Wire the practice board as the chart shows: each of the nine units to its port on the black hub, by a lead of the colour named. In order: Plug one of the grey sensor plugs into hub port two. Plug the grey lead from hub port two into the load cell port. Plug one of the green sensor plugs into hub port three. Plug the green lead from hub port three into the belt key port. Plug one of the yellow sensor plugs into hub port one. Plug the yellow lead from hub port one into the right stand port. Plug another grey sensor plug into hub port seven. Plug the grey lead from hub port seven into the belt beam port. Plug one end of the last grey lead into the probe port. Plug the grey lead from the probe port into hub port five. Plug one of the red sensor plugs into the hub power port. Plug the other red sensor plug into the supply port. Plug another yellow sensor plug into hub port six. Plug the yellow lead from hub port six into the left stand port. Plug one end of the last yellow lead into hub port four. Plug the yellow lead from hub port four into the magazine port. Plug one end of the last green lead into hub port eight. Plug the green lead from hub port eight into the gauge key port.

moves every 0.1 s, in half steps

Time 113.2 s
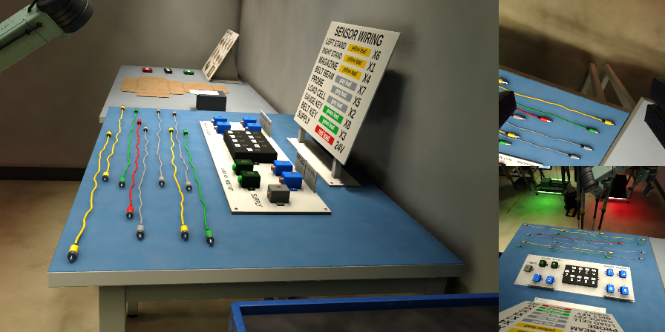C519 R362534620500600500447500585120e394509544

hold
B500498495
B502494483
B503487467
B504481452
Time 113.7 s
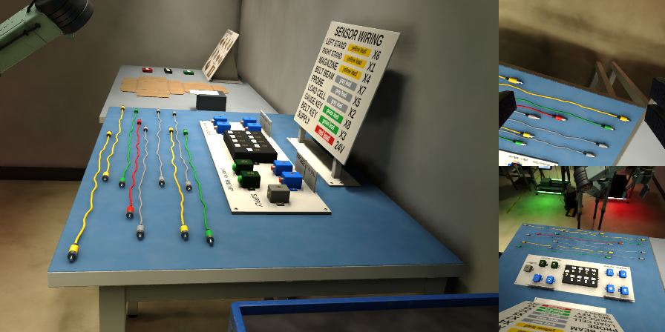C519 R371534611500600500453500588120e397509536

B504477441
B505476436
B505475434
B505477438
B504480449
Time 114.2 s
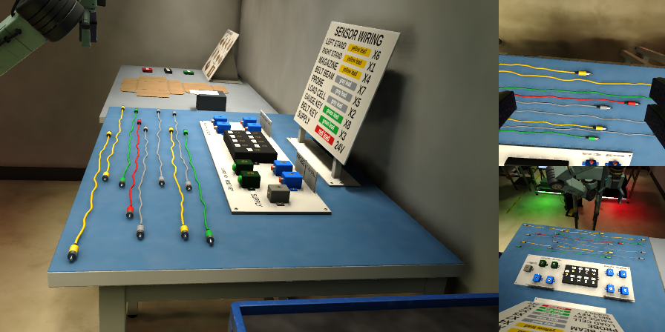C519 R397534575500600500475500597120e404509496

B503485462
B501491476
hold
hold
hold
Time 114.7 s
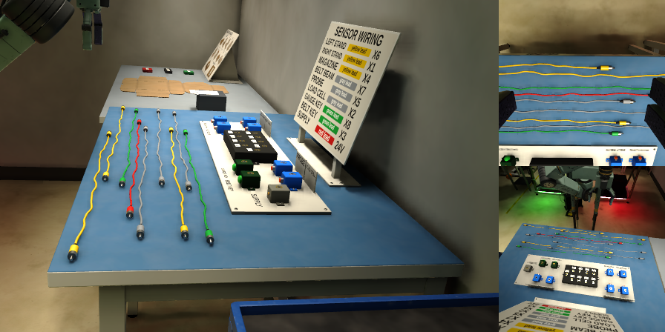C519 R401534566500600500480500598120e404509483

hold
hold
hold
hold
R500508500e500508500
R500522500e500522500
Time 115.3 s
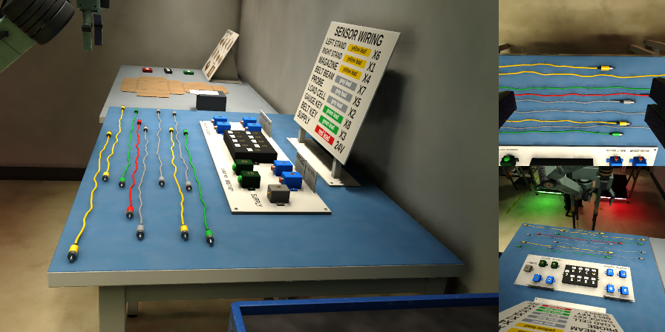C519 R401535566500600500480500598120e404510483

R500540500e502538499
R500550500e502546499
R500552500e502548499
R500546500e500544500
R500540500e500542500
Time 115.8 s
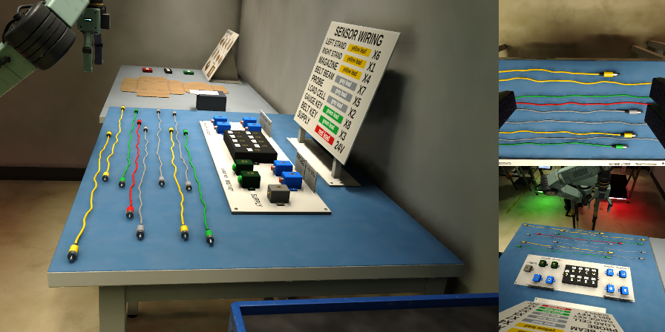C519 R401548566500600500480500598120e405521483

R500530500e497536503
R500516500e497522503
hold
hold
hold
hold
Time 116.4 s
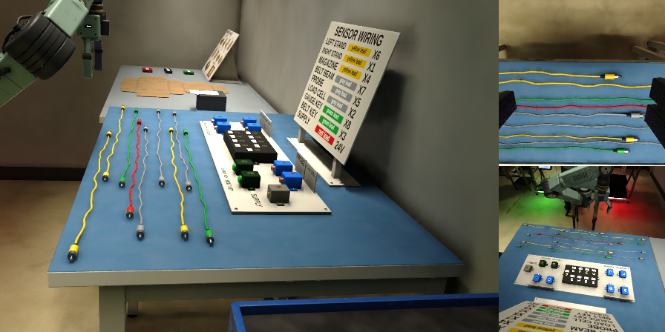C519 R401550566500600500480500598120e404526483

R505502509500518500460
R510504521500538500460
R514506535499558498460e501484526
R518506545500574497460e522502544
R523508557500584497460e534510558
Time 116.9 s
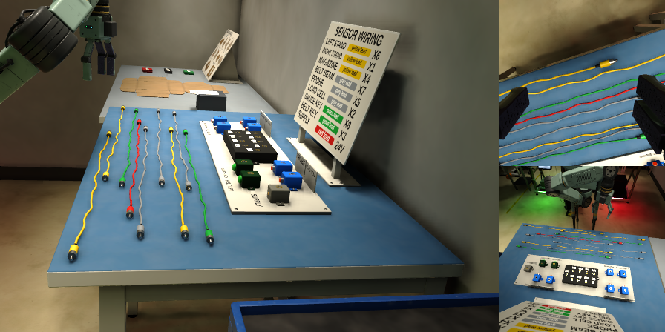C519 R404551572501600499521500598097e405524489

R526510564502584499460e532510565
R528510569502584499460e529510570
R529510570499584498460e519502568
R528510569499582498468e513498568
R529510570500584497500e515504569
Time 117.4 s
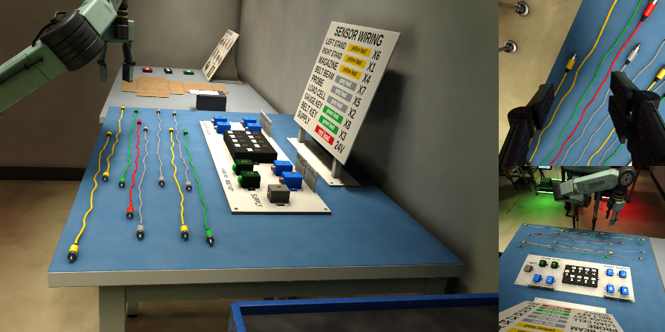C519 R412554590500600497583501555051e411525507

R529510570500584497500e512506569
R529510567500582497500e512512569
R529510567500584497500e505508567
R529510567500584500500
R529510567500584500500e495504568
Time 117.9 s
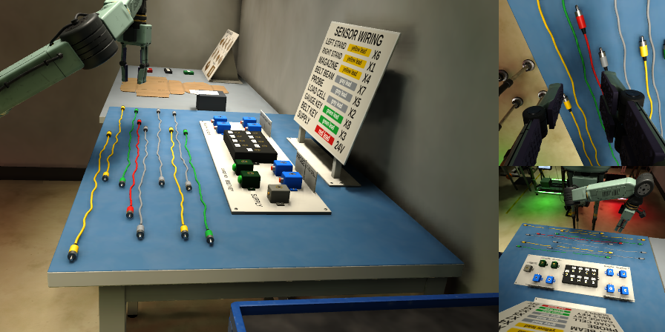C519 R420557609499600496598501480038e413526526

R528510569499584498500e496512572
R528512569499582498500e492508570
R530510569500584500500
R529512567500582500500
R529512567500584500500
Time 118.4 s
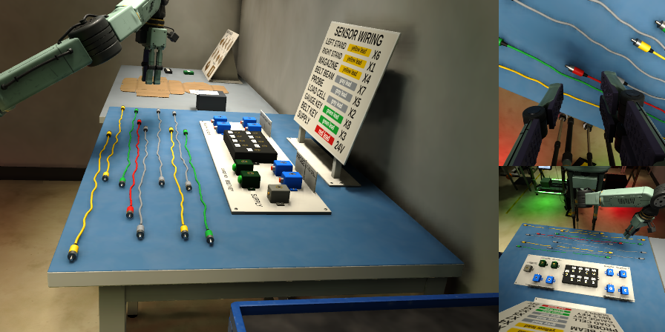C519 R427559627495600496556500417038e410528546

R529514567500584500500
R528514566500582500500
R525516563501584502500
R520516554501582502500
R512518542501582502500
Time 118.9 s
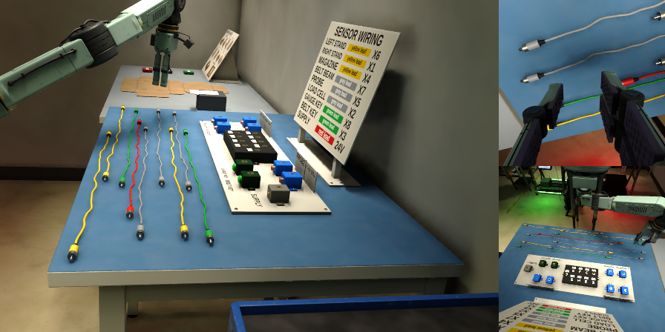C519 R434563644492600501481499402038e403533566

R504524536503582503500
R507534536505584503500
R511542538505584503500
R520548538505584503500
R524546537507580505500
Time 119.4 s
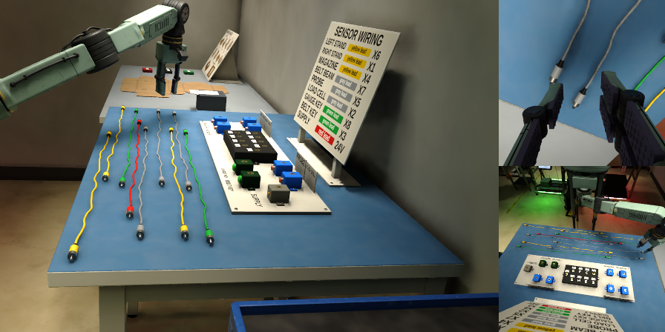C519 R437573654493599510418500443038e403537569

R525536532505570503500
R520526523506554500500
R512512514504530499500
R505502503503510500500
hold
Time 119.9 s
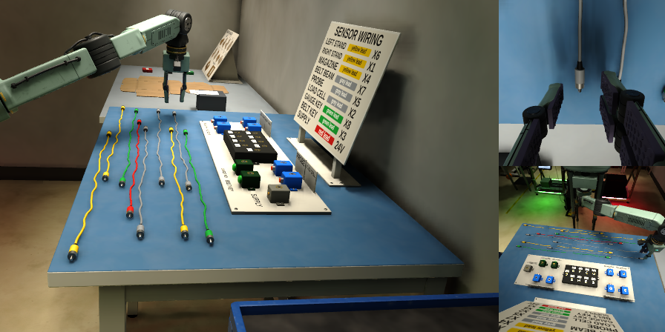C519 R441579659497599517402500480038e404540570

hold
hold
hold
R503520497500500500482
R506538495
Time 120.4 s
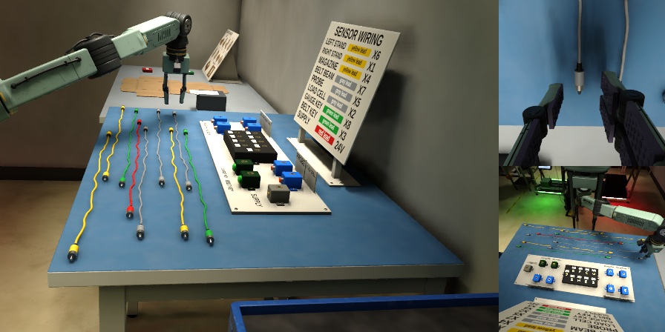C519 R441581658497599517402500480036e405540569

R507542496
R503532497
R500526500
R500522500
R500516500
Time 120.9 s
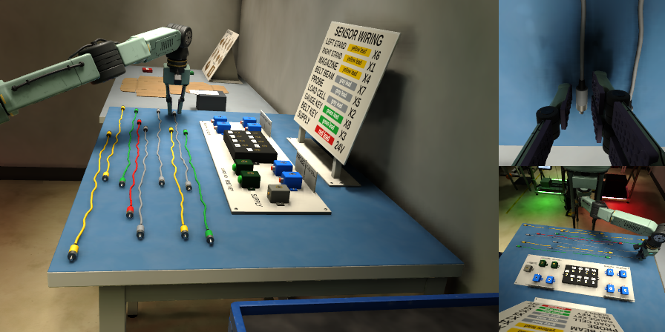C519 R442589658497599517402500480020e408543566

hold
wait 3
R500504500
R500506500
R500508500
R500508500
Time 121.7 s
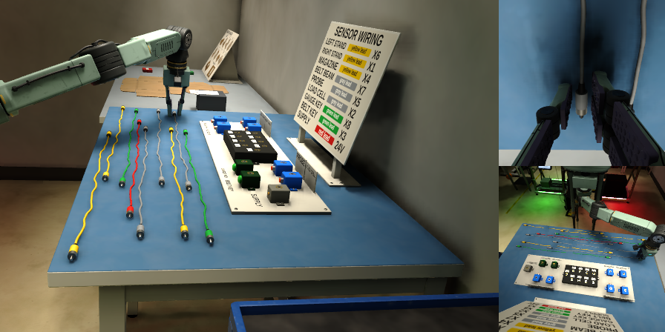C519 R442590658497599517402500480020e409543566

R500508500
R500500500
hold
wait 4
R500500500500500500480
hold
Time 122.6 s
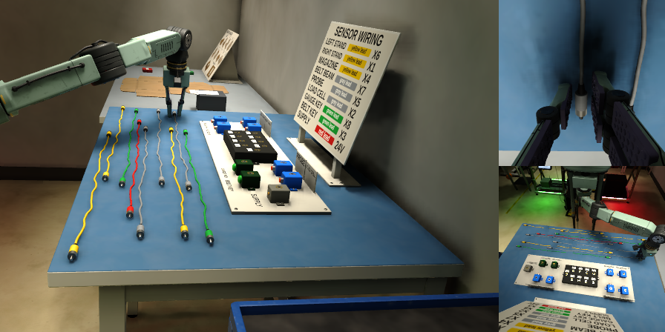C519 R442591658497599517402500480020e409544566

hold
hold
hold
hold
R500498500
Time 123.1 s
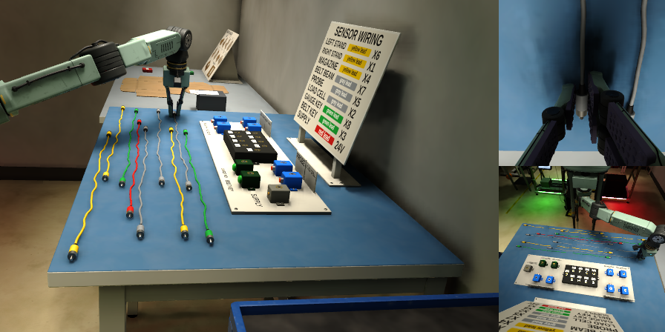C519 R442591658497599517402500480012e409544566

R496484495497500500500
R490468488496498498500
R482446470489488496500
R480430449479478494500
R491426426471470491500
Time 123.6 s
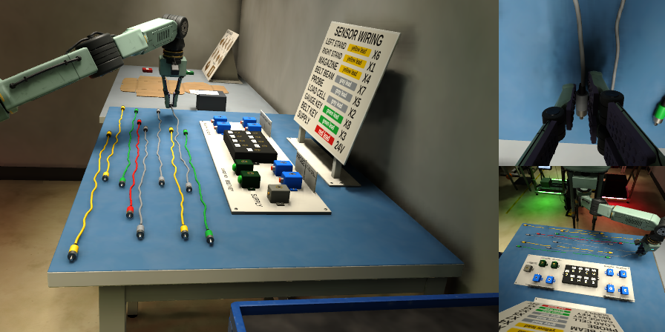C519 R439580652498600508404501472012e407537565

R512432410467466489500
R535440406465464488500
R549448410464464483500
R560456419466464479500
R569460430469462476500
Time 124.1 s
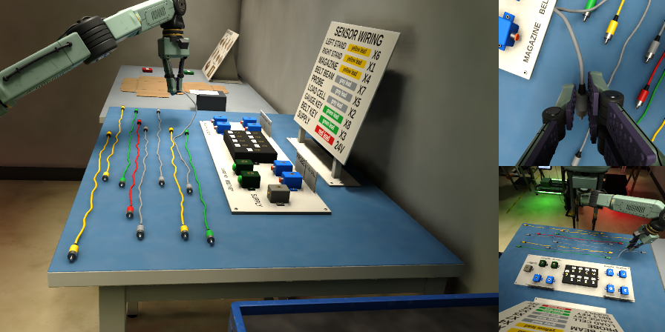C519 R448565629514597481418501443012e403529561

R582462439471462475500
R590466449472464474500e504496489
R592470450472464471500e516500470
R591472443475462468500e528496444
R580472431480462467500e538492406
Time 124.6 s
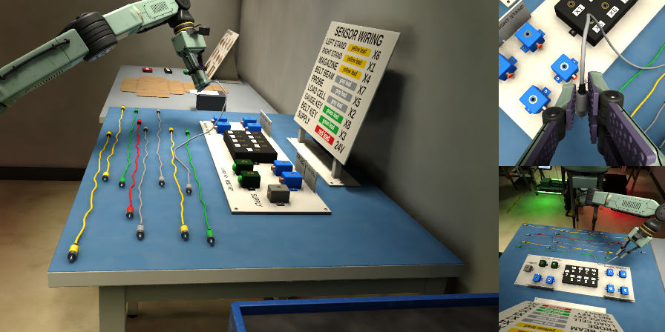C519 R471556614545583468442500418012e406526554

R569474417483462468500e540492378
R566478408484462466500e534494362
R566484408487464466500e530510360
R570494413490464467500e532536362
R574506415490464464500e533564361
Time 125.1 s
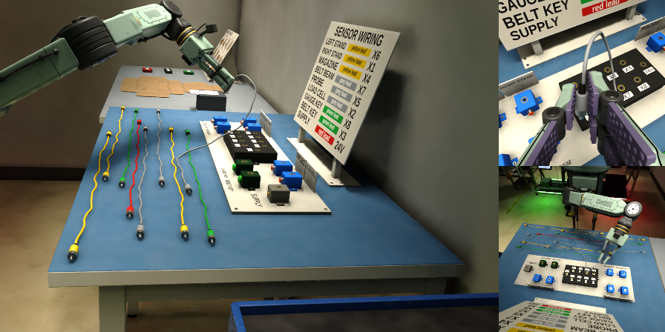C519 R489551591577560479474501404012e415528518

R576532432493464464500e532592372
R574558454496464464500e521596390
R563572478499464462500
R544570493501464462500e495558420
R528560502502468469500e493546440
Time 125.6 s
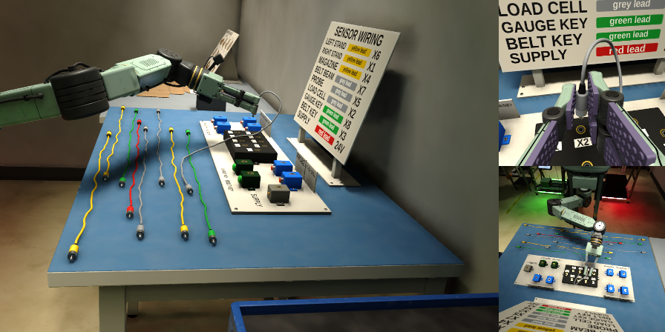C519 R506564579596529506506501400011e419549490

R521548503504474478500e494544453
R513530502502484487500
hold
hold
hold
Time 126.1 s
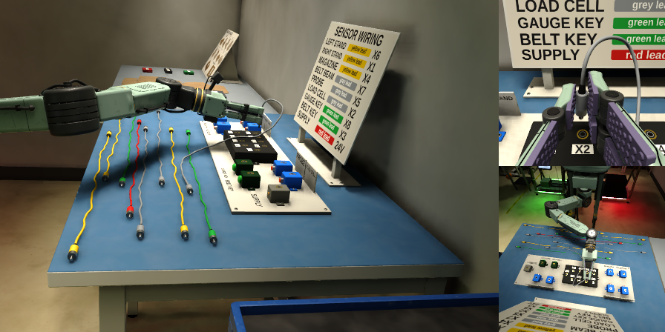C519 R509570580597518519519500402011e418555484

hold
hold
hold
hold
hold
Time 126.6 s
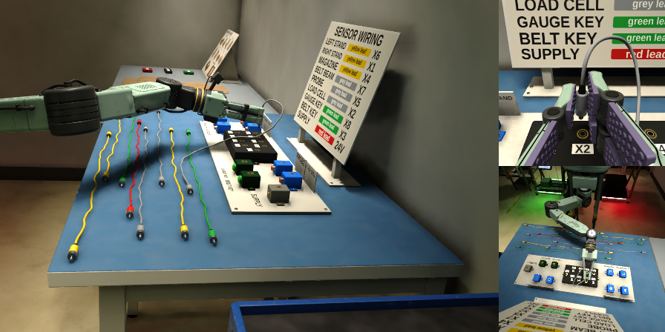C519 R509570580597518519519500402011e418555484

hold
hold
R499510498497500500500
R497522497494498500500
R499526498496498498500
R500524500
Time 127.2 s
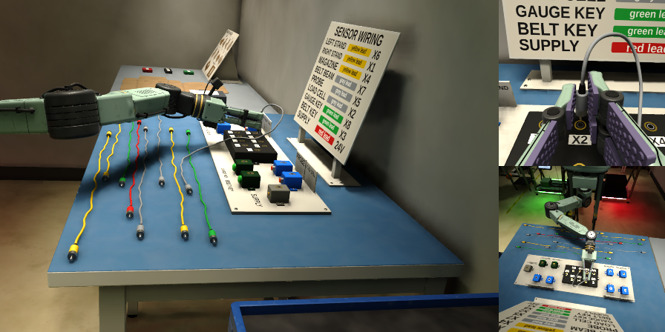C519 R508574579596518519520498402011e418557483

R498520501
R498518501
R500516500
R500518500
R500522500
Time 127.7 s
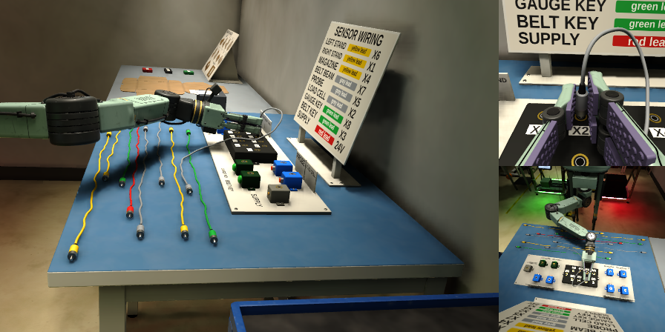C519 R508578579597517519520498402011e419560483

R501526502e501504502
R501526502
hold
hold
hold
R501506502
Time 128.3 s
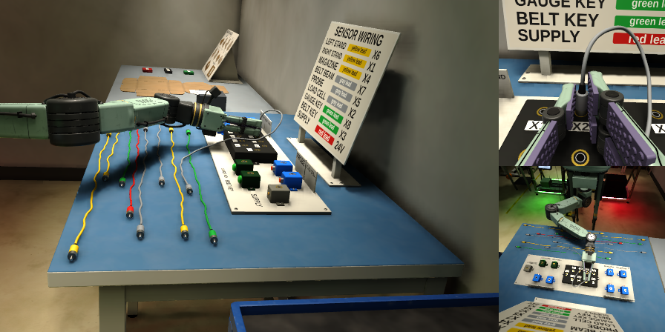C519 R508579579597516519520497402011e419560483

R501498502
hold
R500498500
hold
hold
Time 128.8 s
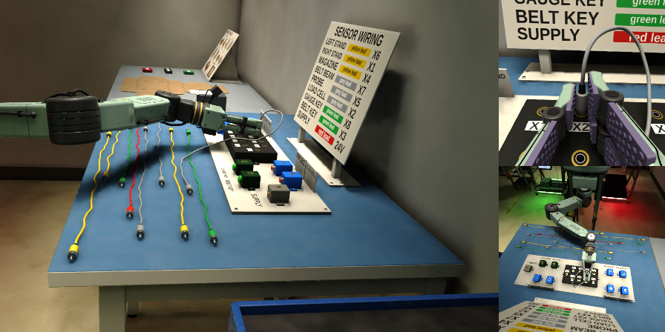C519 R508579579596518519520498402011e418560483

hold
R500498500500500500510
R500498500500500500508
hold
hold
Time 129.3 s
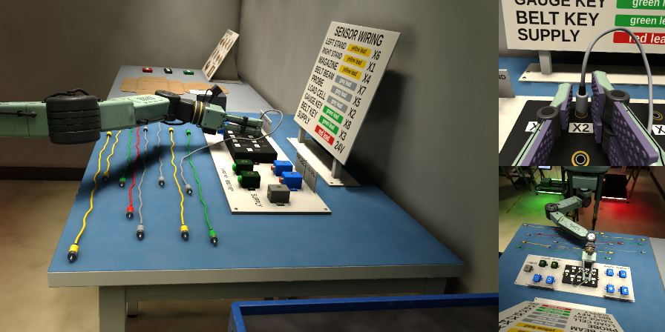C519 R508579579596518519520498402020e418559483

R497500500
R486496496500500503500
R472490492499498508500
R455482488496494520500
R443474486492488531500e464432465
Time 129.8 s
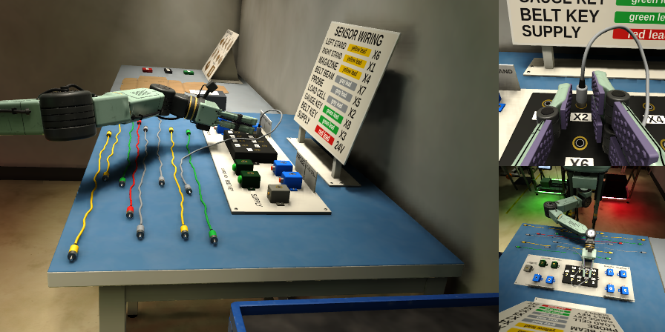C519 R503577578595525521522498402020e416556480

R430458483490484540500e453414464
R425446480485482547500e460444466
R427442470482480550500e475488468
R435446455482478550500e479494473
R448460434481476548500e475486474
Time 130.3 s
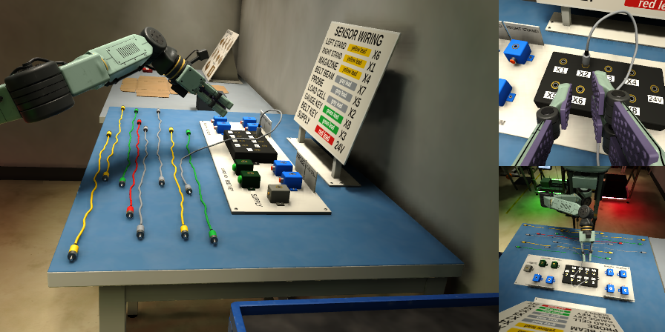C519 R484564571572563529538498408020e407544471

R464476415478474545500e478488477
R479490405477472544500e486496483
R486498401476468542500e495502491
R489504399475464538500
R495508402474462531500
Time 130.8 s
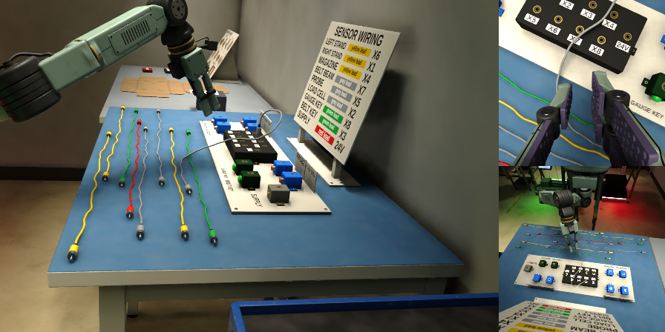C519 R477560549539588528560499420020e403543466

R496512400475458527500
R498514399476456524500e497490503
R498518399474454519500
R496518400473452515500
R496520403475452511500
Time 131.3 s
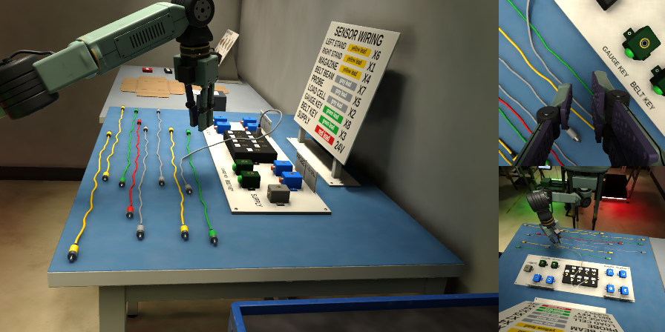C519 R476564520508599514589499455020e403542466

R495526402477452510500
R496534406477452507500e480488483
R496544416476450505500e476488481
R496552443476450502500
R496558474477452501500
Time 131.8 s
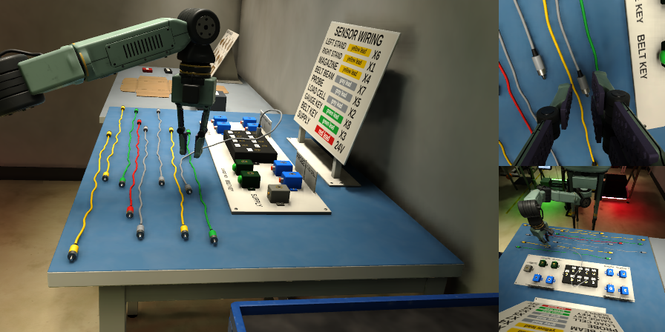C519 R474574498500600494600500500020e398542462

R499548493480460499500
R500534500485468497500
R498518501492482499500
R500508500497494500500
R500500500
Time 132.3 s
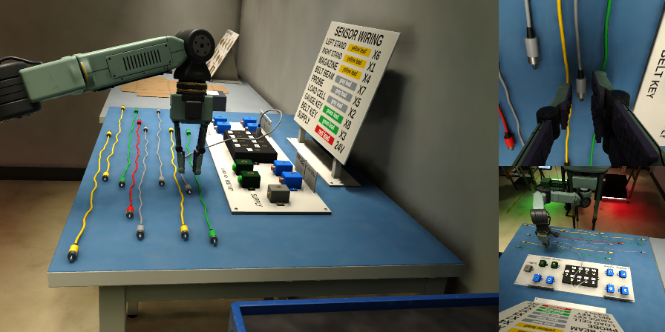C519 R474582497503599483597500523020e398544460

hold
hold
hold
R499518498510496502500
R497534497518494503500
R499540496522496504500e488526476
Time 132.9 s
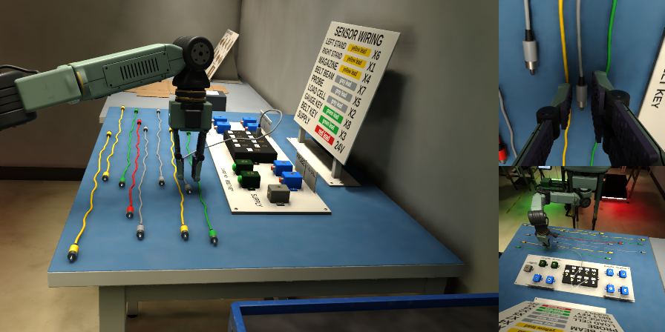C519 R474587496502600492597500526020e397548458

R500532497521498506500e490512485
R500518497514500504500e492504491
hold
R506500500500498500500
R508500503497496500500
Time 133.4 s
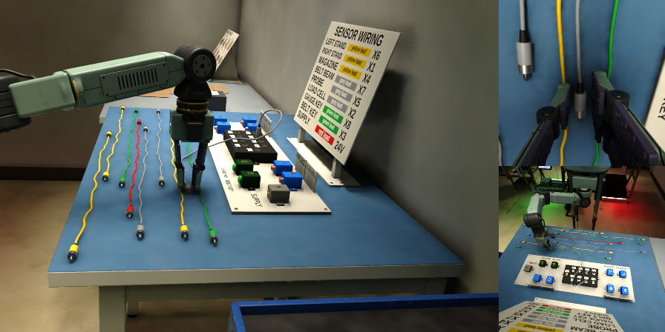C519 R475590496500600500596500527020e396549456

R505502503489498496500
R500502503481498493500
R497502503478500493500
R497502503482500494500
R498502501489500496500
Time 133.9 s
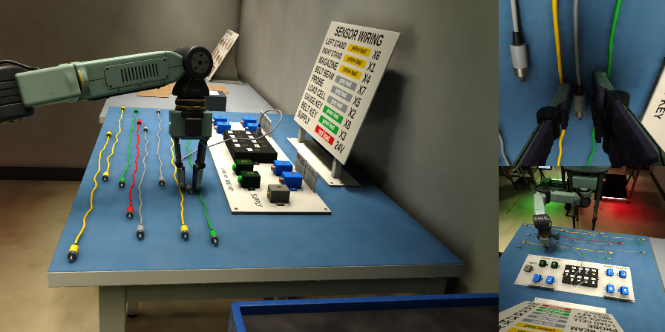C519 R474591497505599485596499528019e396545458

hold
hold
hold
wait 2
R496502498500498503500
R494502500500496503500
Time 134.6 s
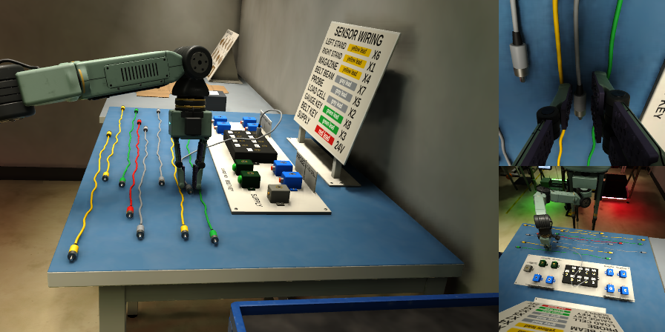C519 R474591497505599484596500528019e396545458

hold
R499502498500498500481
hold
hold
R500500500
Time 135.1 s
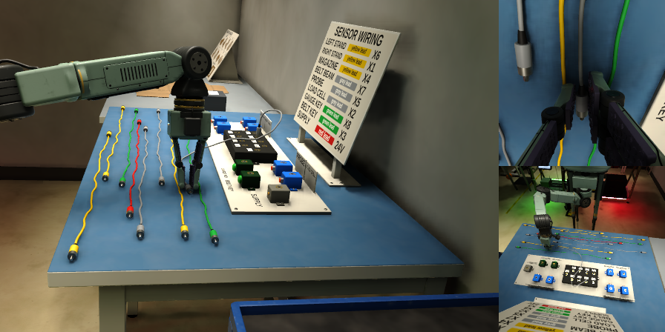C519 R474591497505599484595500530013e396545458

hold
hold
hold
R500490500501502502500
R500476500504506502500
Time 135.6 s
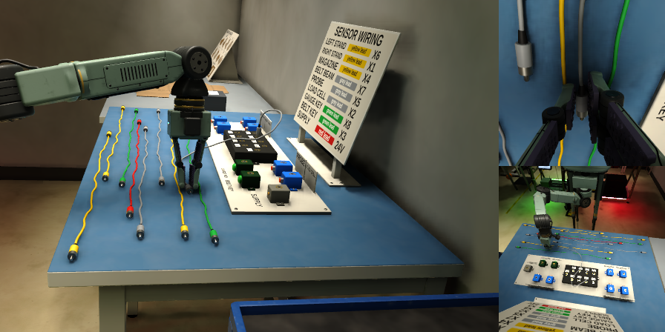C519 R474590497504599484596501529012e396545458

R502460499513514502500
R503450497522524504500
R511440498529532506500
R521434500534536505500
R534436503535538501500
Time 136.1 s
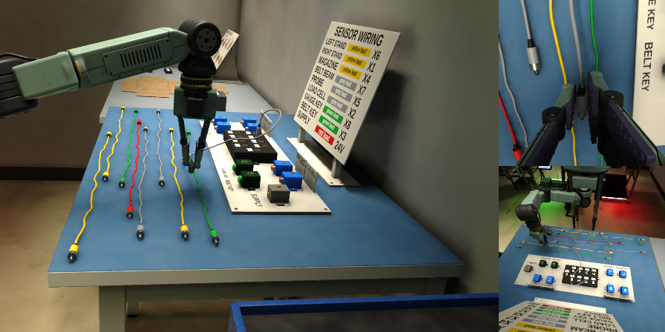C519 R476576496499600505600501507012e397543460

R542440503536540498500
R549446508536540496500
R552452508534538494500
R556454510536540490500
R555456508535540488500
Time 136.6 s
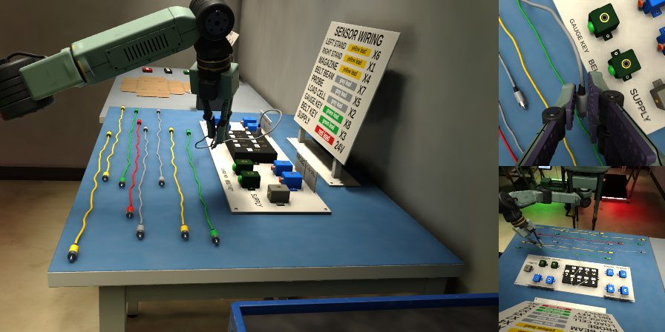C519 R489561498511592537596501470012e401543465

R556458510534540484500
R559462513532540483500
R559468513531540481500
R560472514530540477500
R566482515529540475500
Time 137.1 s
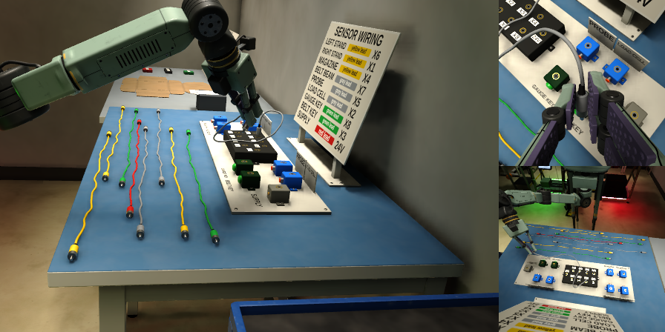C519 R503552501537577552581501441012e400547461

R567494516527540474500
R561516516525540471500
R557538514522540468500
R549556514521540466500
R540564513519540467500
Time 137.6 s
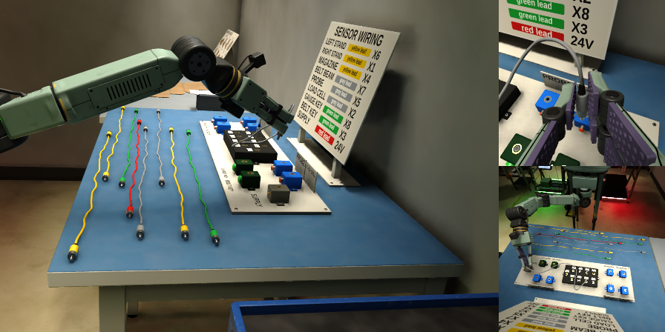C519 R521558505576549544550500414012e394558451

R523552512515532471500
R512540511510526475500
R508532509506522479500
R508530512506520479500
R509528511506522479500e516598500
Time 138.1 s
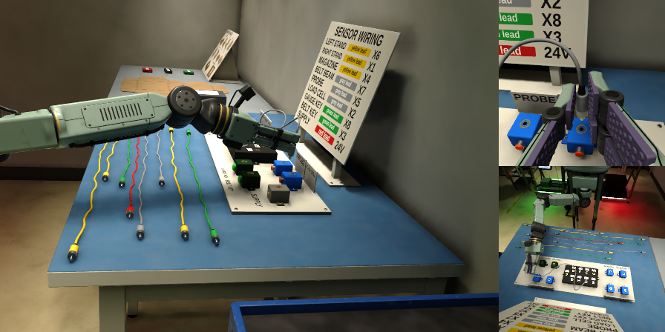C519 R525567507592528528529500404012e390564447

R507516505504518483500e518582506
hold
hold
hold
R502500499
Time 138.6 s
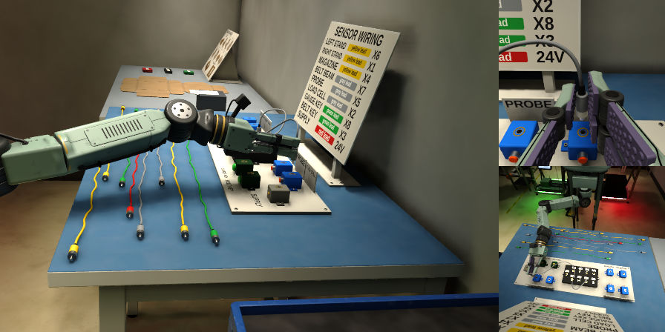C519 R526570508596519519520500402012e392574448

hold
hold
hold
hold
hold
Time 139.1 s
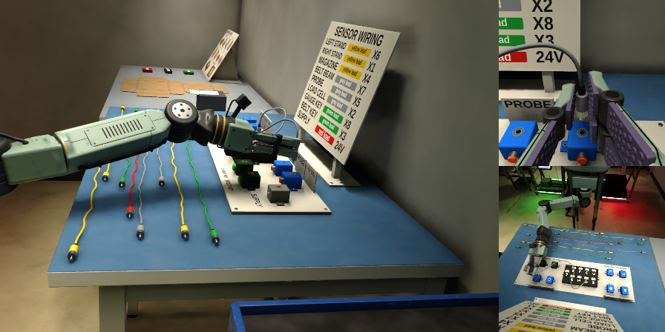C519 R527570508596519519520500402012e392574448

hold
hold
R500502500
R500508500503502500500
R500518500
R500522500
